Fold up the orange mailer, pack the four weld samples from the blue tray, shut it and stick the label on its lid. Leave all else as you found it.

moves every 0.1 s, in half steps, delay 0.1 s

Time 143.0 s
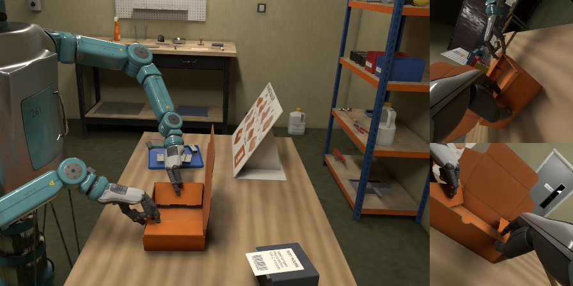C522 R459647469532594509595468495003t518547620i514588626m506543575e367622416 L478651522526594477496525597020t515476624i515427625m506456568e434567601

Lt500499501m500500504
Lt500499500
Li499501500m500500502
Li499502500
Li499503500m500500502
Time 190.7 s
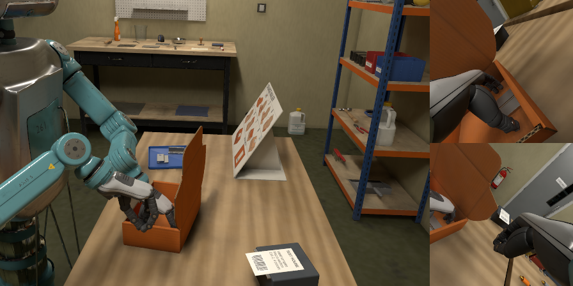C522 R466624433514599501599486505000t515542624i522551626m504551625e387603381 L468659476500600500402500519079t515500625i522406626m504407625e427614552

L499474502
L497456501
L495436501
L494420503
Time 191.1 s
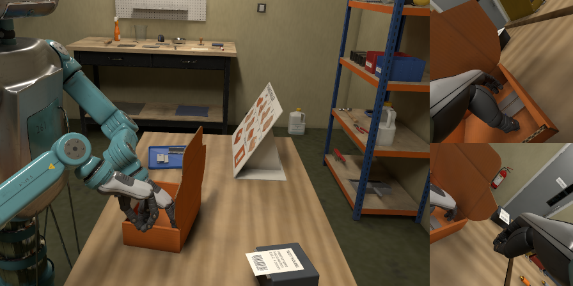C522 R466624433514599501599486505000t515542624i522551626m504551625e387603381 L468652476500600500402500519078t515500625i522406626m504407625e428612552

L492422523e521478516
L490444554500498500500e515488546
L492468587500496500500e505500576
L490488611502496501500e492508599
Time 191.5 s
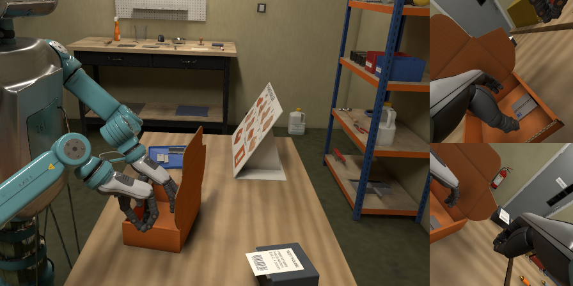C522 R466624433514599501599486505000t515542624i522551626m504551625e387603381 L466638484501600499402501518078t515500625i522406626m504407625e431610561

L489498625502496501500e480508613
L487500628501494503500e469502618
L487500628e462494619
L488500627502496501500e455486619
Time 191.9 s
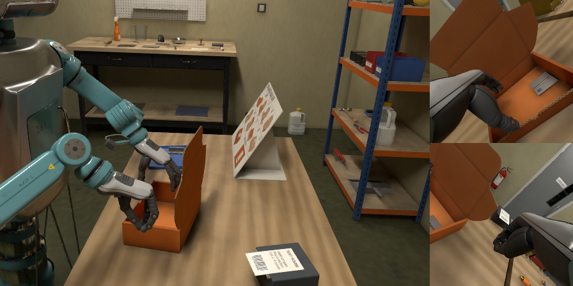C522 R466624433514599501599486505000t515542624i522551626m504551625e386603381 L464637509500600499401501515078t515500625i522406626m504407625e426610586

L487502628502494501500e446476619
L488500627500494500500e438466617
L488500627500492500500e430454612
L488502627502492501500
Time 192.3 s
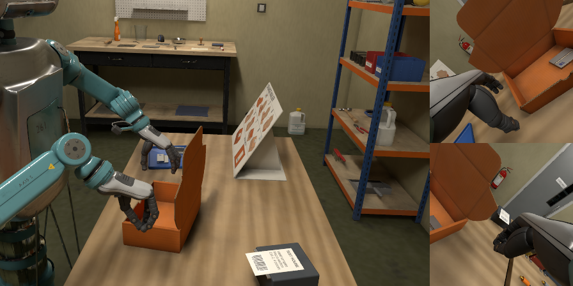C522 R466624433514599501599486505000t515542624i522551626m504551625e387603381 L461637536501600499401501511078t515500625i522406626m504407625e413603611

L488504627502490501500
L488506627500488500500
L489506625500486500500
L487506624500484500500
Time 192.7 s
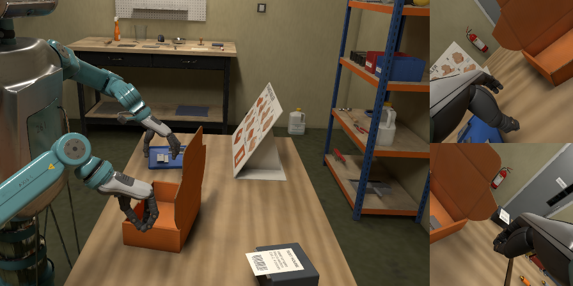C522 R466624433514599501599486505000t515542624i522551626m504551625e386603381 L459638563501600500400501503078t515500625i522406626m504407625e395587630

L488506627500484500500
L488506627500486500500
L489510616502486501500
L490518595501488503500
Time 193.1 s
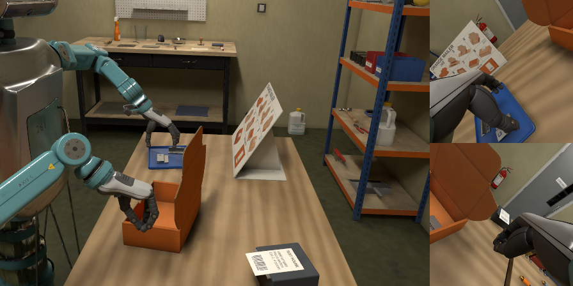C522 R466624433514599501599486505000t515542624i522551626m504551625e386603381 L457639590501600500400501492078t515500625i522406626m504407625e382564637

L494524563500492500500
L498528529
L498524508
L500512500
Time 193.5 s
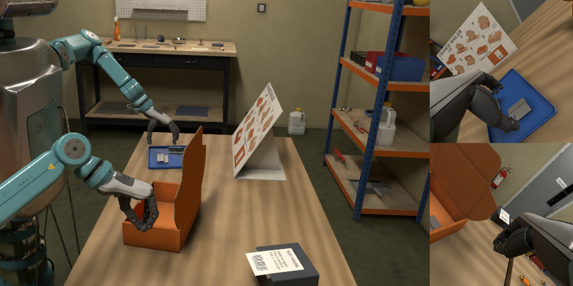C522 R466624433514599501599486505000t515542624i522551626m504551625e387603381 L455644601501600500401500488078t515500625i522406626m504407625e380561637

hold
hold
hold
Rt501504499i499496498 L500530500500498500500t500496500i499504500m500505500
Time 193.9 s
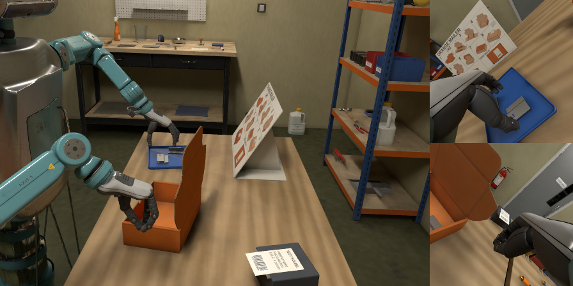C522 R466624433514599501599486505000t515542624i522551626m504551625e387603381 L455645601501600500401501488078t515500625i522406626m504407625e380562637

L499560502500496500500
Rt501503499i499497499 L499566502t500496500i500504500m500505500
L501554503500498500500t500496500i500504500m500505500
Ri500497499 L500538500t500496500i500504500m500505500
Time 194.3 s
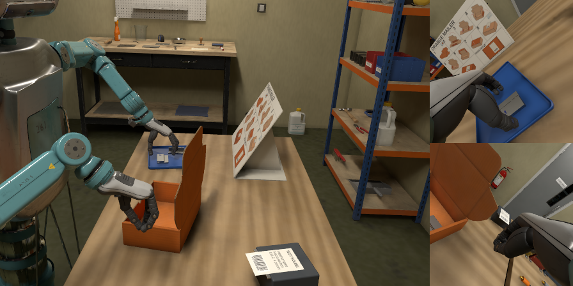C522 R466624433514599501599486505000t515542624i521551626m504551625e387603381 L455657601500600500401500485068t516495625i521411626m504413626e382570636

L500522500t500496500i500504500m500505500
L500508500t500496500i500504500m500505500
Lt500496500i500504500m500505500
Lt500496500i500504500m500505500
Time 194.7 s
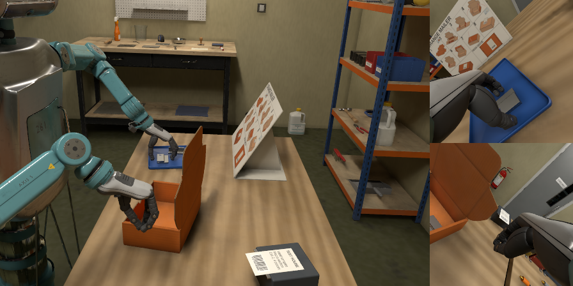C522 R466624433514599501599486505000t515542624i522551626m504551625e387603381 L455660601501600500401501485058t516491625i521416626m504419625e382572636

L500502500t500496500i500505500m500505500
Lt500496500i500505500m500505500
Lt500496500i500505500m500505500
Lt500496500i500505500m500505500
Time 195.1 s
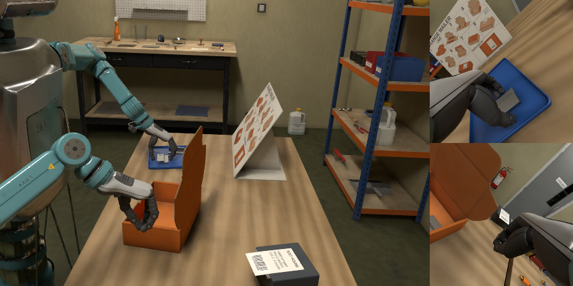C522 R466624433514599501599486505000t515542624i522551626m504551625e387603381 L455660601500600500401500485050t515487625i521422626m504424626e382572636

Ri500498499 L500504500t500495500i500506500m500500499
Li500506500m500499500
Lt500495500i500506500
Rt500503499 Lt500495500i500501500
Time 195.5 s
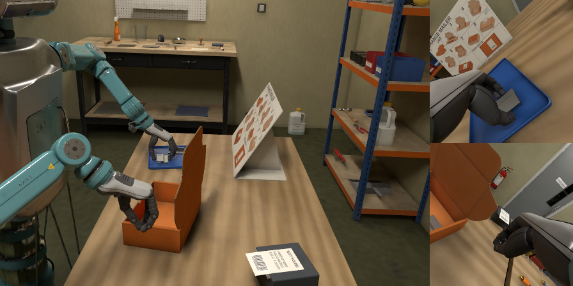C522 R466624433514599501599486505000t515542623i522551625m504551625e387603381 L456660601501600500401501485044t515484625i521427626m504424625e382573636

Lt500495500
Lt500495499i500506499m500502499
Lt501484497i500514497m500506499
Lt502474493i499521494m500509497
L499494502t502471492i499522494m500509498
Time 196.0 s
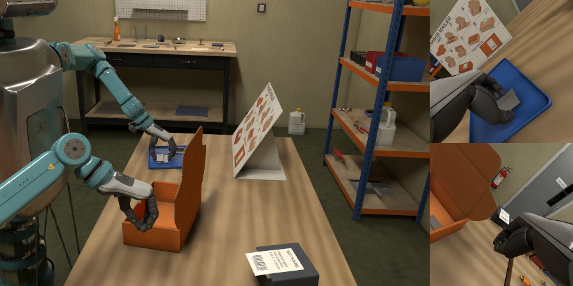C522 R466624433514599501599486505000t514542623i522551625m504551625e387603381 L455660601501600500401501485038t515481624i521428625m504427625e382573636

Ri499497499 L499480502t502470492i499522494m500509498
L502464497t502472492
L504446489500502500500t503474492i500520493m501510496
L506444469500504500500i500521493m501511496
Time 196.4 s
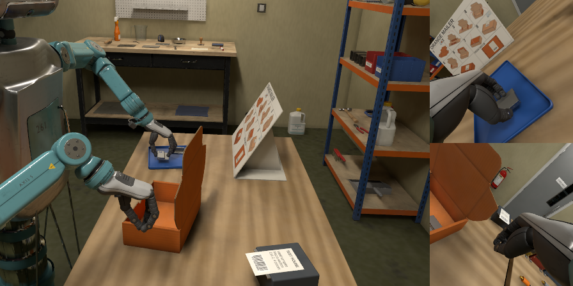C522 R466624433514599501599486505000t514542623i521551625m504551625e387603381 L456653600500600500401500486033t515477624i520431626m504427625e382568637

L512456438500508500500
L520466412500512500500
L523474398500514500500e543570481
L525476392500514500500e555576472
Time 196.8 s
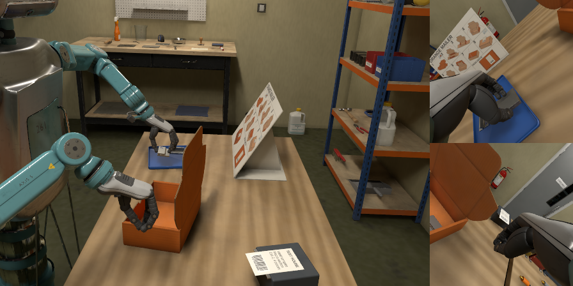C522 R466624433514599501599486505000t514542623i521551625m504551625e387603381 L459645584500600500400500493033t515477624i521431626m505427625e387577635

L526476390500516500500e564578460
L524476389500516500500e569576452
L523476391500516500500e572570442
L525478392500514500500e576560435
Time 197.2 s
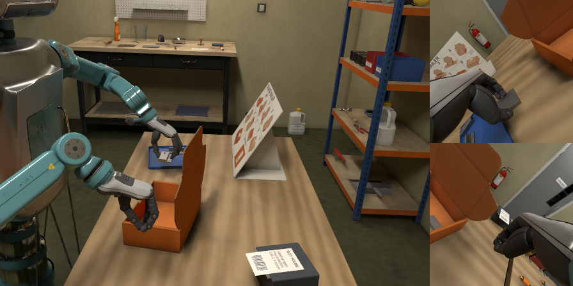C522 R466624433514599501599486505000t514542623i521551625m504551625e387603381 L464640560500600500400500505033t515477624i521431626m505427625e401593625

L525480392498512499500
L525484392498512499500
L524488394500510500500
L524494394500508500500
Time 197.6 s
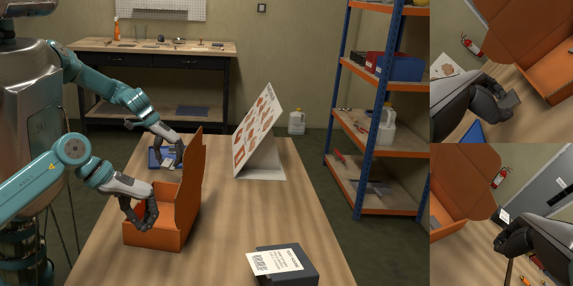C522 R466624433514599501599486504000t514542623i521551625m504551625e387603381 L469637538500600500401500513033t515477624i521431626m505427625e417603608

L524498394500508500500t504475492
L522504400500506500500e548514415
L520510408499506497500e538510421
L514526430e520514440
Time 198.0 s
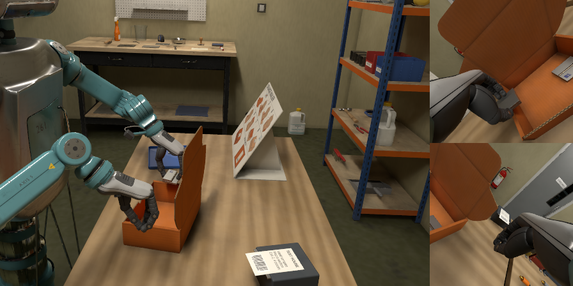C522 R466624433514599501599486504000t514542623i521551625m504551625e387603381 L474638516500600500402500518033t516477624i521431626m505427625e427607589

L508550458498502499500e499520465
L505566482e485522487
L500574496e479522497
L500566500
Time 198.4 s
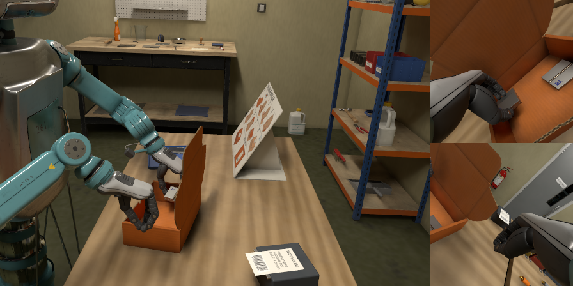C522 R466624433514599501599486505000t514542623i521551625m504551625e387603381 L475651510500600500402500518033t516477624i521431626m505427625e425611584

L499548502
L499530502
L499520502
L500512500
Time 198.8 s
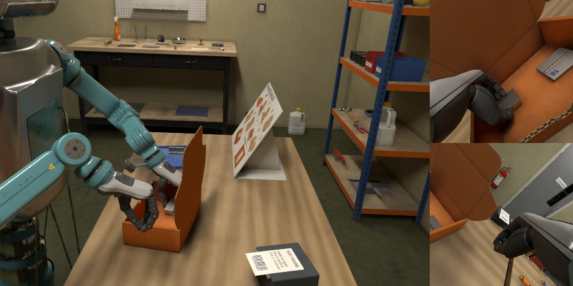C522 R466624433514599501599486505000t514542623i521551625m504551625e387603381 L475659511501600499402501519033t516477624i521431626m505427625e423614584

hold
hold
L499506502t502480495i499516495m500507498
L499506502501500503500t501493499i500505499m500502499
Lt500501500i500499500m500499500
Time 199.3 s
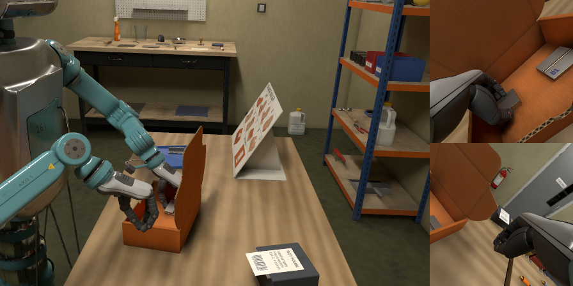C522 R466624433514599501599486505000t514542623i521551625m504551625e387603381 L475659510501600499402501519034t516478624i521431625m504428625e423614584

Lt500501500i500498500m500498500
Lt500501500i500497500m500497500
hold
Lm500499500
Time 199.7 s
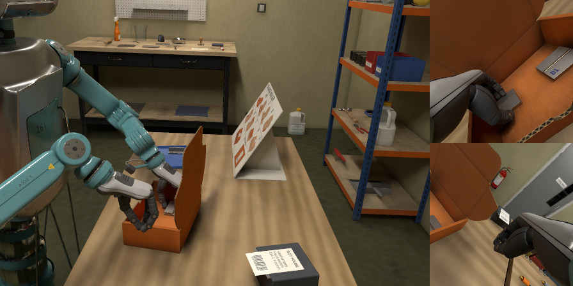C522 R466624433514599501599486505000t514542623i521551625m504551625e387603381 L475659510501600499402501519038t516481624i521431625m504425625e423614584

L499504502i500497500m500502500
L499500502t500500499i500496501
L500494500
L500484500i500496501
L497466501i500499500
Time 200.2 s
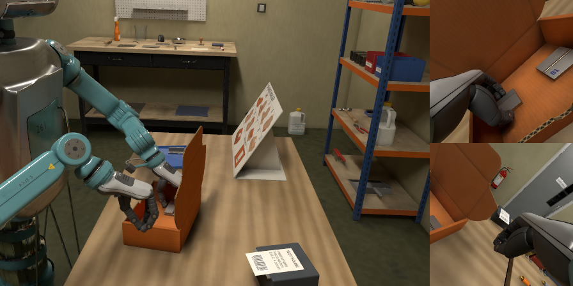C522 R466624433514599501599486505000t514542623i521551625m504551625e387603381 L475658510500600500402500519039t516481623i521427626m504427625e423613584

L496448502t500500501i500499500
L495426504m500499501
L492416509500502500500t499499501e524470511
L492430539500508500500
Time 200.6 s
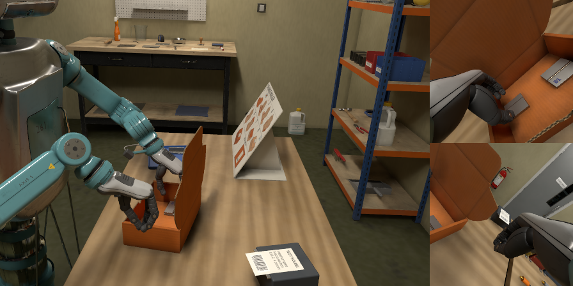C522 R466624433514599501599486505000t514542623i521551625m504551625e387603381 L474643512501600499402501519040t516481624i521426626m504426625e427609585

L492456571502512501500
L493478602502518501500
L492490620500524500500
L492496627500530500500
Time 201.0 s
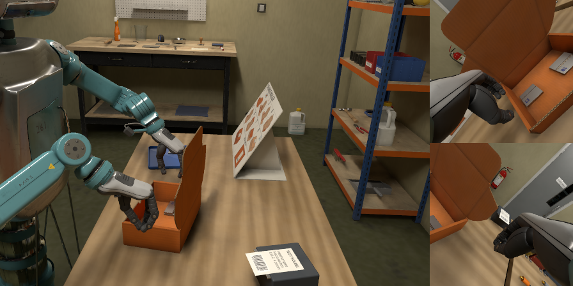C522 R466624433514599501599486505000t514542623i521551625m504551625e387603381 L472637531501600500405501532039t515480624i521426626m504426626e420602605

L492500627499536502500
L493502625501542503500
L492502624501548503500
L493500622500550500500
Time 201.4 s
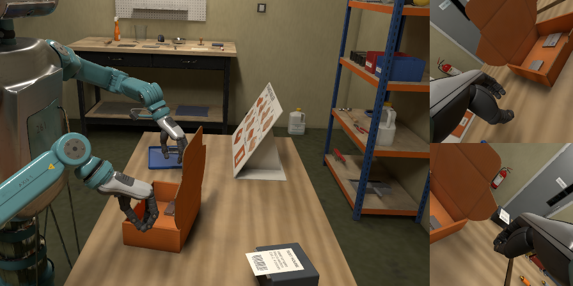C522 R466624433514599501599486505000t514542623i521551625m504551625e386603381 L471637558500600500419499559039t515480624i521426626m504426626e404587626

L494500621500550500500
L494502621500550500500
L494502623500552500500
L493502625500554500500
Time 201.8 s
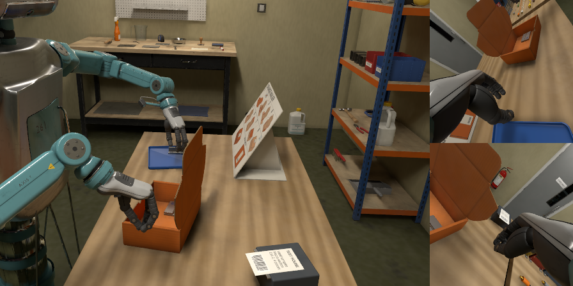C522 R466624433514599501599486505000t514542623i521551625m504551625e387603381 L470637584500600501445500584039t515480624i521426626m504426626e394576633

L491502621500556500500
L492502620500556500500
L493504618500554500500
L494512604501546503500e547516478
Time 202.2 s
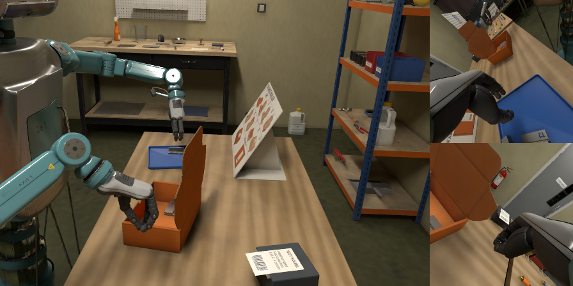C522 R466624433514599501599486505000t514542623i521551625m504551625e387603381 L468638610501600499481501598039t515480624i521426626m504426626e397578631

L493518581501538503500
L497524546503524502500
L498530515
L500522500
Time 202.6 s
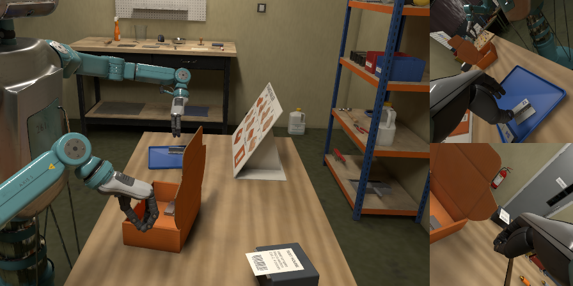C522 R466624433514599501599486505000t514542623i521551625m504551625e387603381 L467642622501600499499501600039t515480624i521426626m504426626e405581628

hold
hold
Rt501502499
hold
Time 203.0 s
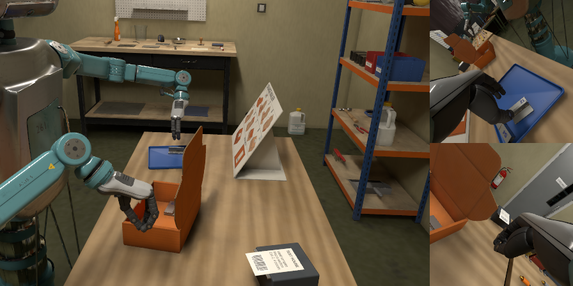C522 R466624433514599501599486505000t514542623i521551625m504551625e387603381 L467643622500600500499500600039t515480624i521426626m504426626e405581627

Ri500498499
hold
L500514500t500495500i500507500m500506500
L497542501
L496562502500502500500t500495500i500507500m500506500
L498562503t500496500i500507499m500506499
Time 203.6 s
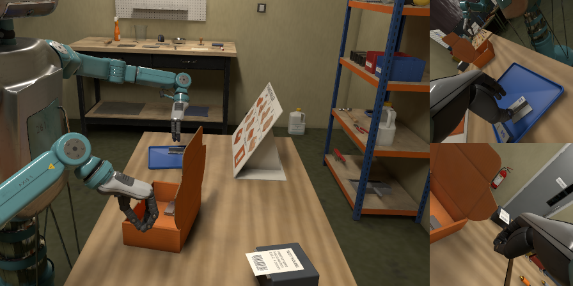C522 R466624433514599501599486505000t514542623i522551625m504551625e387603381 L467649622500600500499500600030t515476624i521432626m505431626e407585626

Rt501503500 L499548502t500496500i500507500m500506500
L500532500t500496500i500506500m500505500
L500516500t500496500i500505500m500505500
Ri499497499 Lt500495500i500507500m500506500
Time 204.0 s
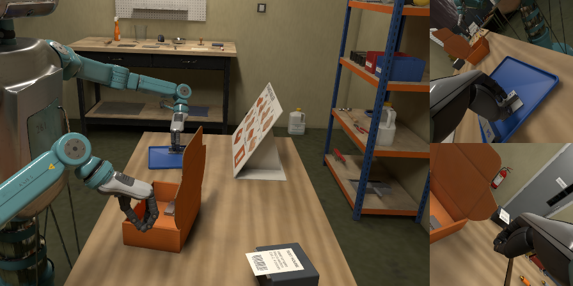C522 R466624433514599501599486505000t514542624i522552625m504551625e387603381 L467658622500600500500500600018t515472624i521439626m505438626e409588623

L500502500t500495500i500506500m500505500
Lt500495500i500507500m500505500
Ri500497499 Lt500495500i500506499m500506500
Lt500495500i500502499m500505500
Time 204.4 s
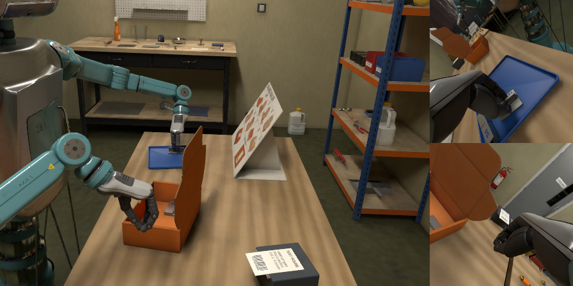C522 R466624433514599501599486505000t514542624i521552625m504551625e387603381 L467658622500600500500500600006t515466624i521446626m505444626e409588623

Lt500495500m500505500
Lt501491497i499509497m500502498
Lt502480492i499517494m500506496
Lt503472486i498522490m500509494
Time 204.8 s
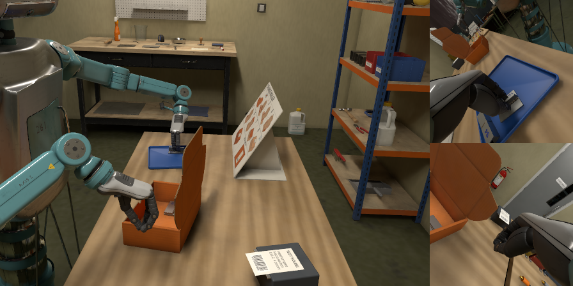C522 R466624433514599501599486505000t514542624i522552625m504551625e387603381 L467658622500600500500500600001t515463625i521448626m504447626e409588623

hold
Lt503470486m501510495
Lm501510495
hold
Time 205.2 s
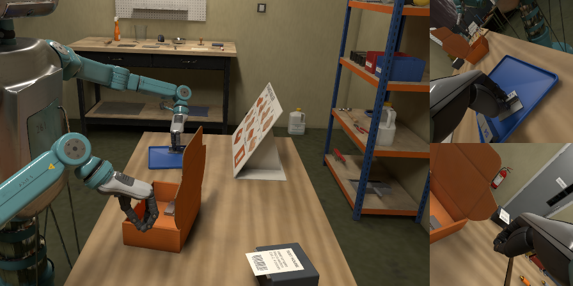C522 R466624433514599501599486505000t514542624i522552625m504551625e387603381 L467658622500600500500500600000t515463624i521450625m505448625e409588623

hold
L500484500
L501464498
L500448491500496500500
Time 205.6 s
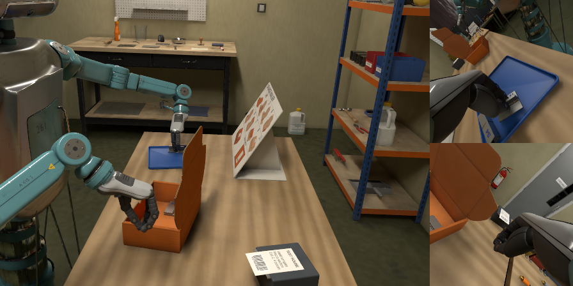C522 R466624433514599501599486505000t514542624i522552625m504551625e387603381 L467655622500600500500500600000t514463624i521450625m504448625e408587624

L501444478498490499500
L504456445498476499500e460470530
L507470412500464500500
L508478389499458502500
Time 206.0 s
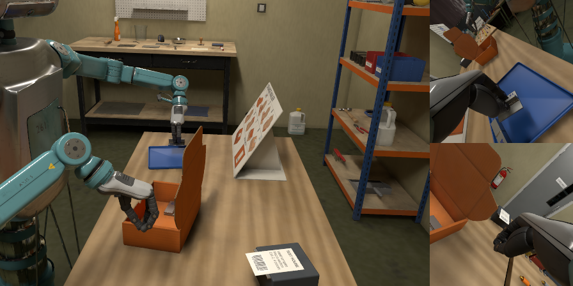C522 R466624433514599501599486505000t514542624i522552625m504551625e387603381 L468646611500600501484499599000t514463624i521450625m504448625e399581630

L507482382497454501500
L508484380498452499500
L508484380498452499500
L509482379498452499500t506470486
